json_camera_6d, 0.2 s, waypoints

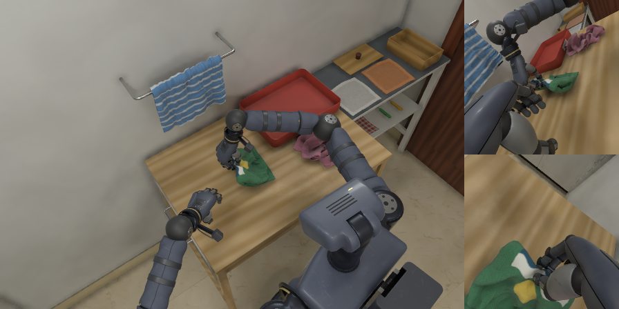R 17 34 1415, 41 38 83, -79 60 11, 0, tips 17 45 122, 22 59 126, 4 55 124, -13 52 121, -28 54 109. L -59 181 1225, 18 36 92, -34 90 -28, 50, tips 15 -14 124, 21 -79 125, 4 -79 125, -13 -80 121, -28 -82 109. Base. Camera 2099, -8 -58 -81
{"right": {"position": [0.017, 0.034, 1.415], "rotation": [0.458, 0.701, -0.546, -0.790, 0.603, 0.111], "gripper": 0.000, "thumb": [0.017, 0.045, 0.122], "index": [0.022, 0.059, 0.126], "middle": [0.004, 0.055, 0.124], "ring": [-0.013, 0.052, 0.121], "little": [-0.028, 0.054, 0.109]}, "left": {"position": [-0.059, 0.181, 1.225], "rotation": [0.925, 0.256, -0.281, -0.335, 0.898, -0.284], "gripper": 0.050, "thumb": [0.015, -0.014, 0.124], "index": [0.021, -0.079, 0.125], "middle": [0.004, -0.079, 0.125], "ring": [-0.013, -0.080, 0.121], "little": [-0.028, -0.082, 0.109]}, "base": [0.000, 0.000, 0.000]}

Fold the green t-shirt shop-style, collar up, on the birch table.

{"right": {"position": [0.023, 0.027, 1.409], "rotation": [0.459, 0.702, -0.545, -0.794, 0.599, 0.105], "gripper": 0.000, "thumb": [0.021, 0.079, 0.100], "index": [0.020, 0.034, 0.114], "middle": [0.005, 0.046, 0.119], "ring": [-0.013, 0.051, 0.121], "little": [-0.028, 0.054, 0.109]}, "left": {"position": [-0.059, 0.181, 1.225], "rotation": [0.925, 0.256, -0.281, -0.335, 0.898, -0.284], "gripper": 0.050, "thumb": [0.015, -0.015, 0.125], "index": [0.021, -0.079, 0.125], "middle": [0.004, -0.078, 0.125], "ring": [-0.013, -0.080, 0.121], "little": [-0.028, -0.082, 0.109]}, "base": [0.000, 0.000, 0.000]}
